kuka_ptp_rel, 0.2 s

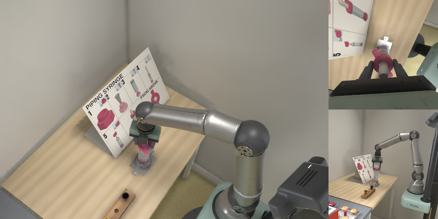R joints -12 8 -7 112 1 60 -107, 459 40 178, 0 0 -100, -93 -36 0, 55. Torso joints 427. Camera 147 532 1300, 25 -50 -83, -83 -56 8

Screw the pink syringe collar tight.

PTP_REL {A1 -1.39, A2 0.07, A3 -1.57, A4 0.07, A5 0.38, A6 -0.10, A7 21.82}
GRIP(50.6)
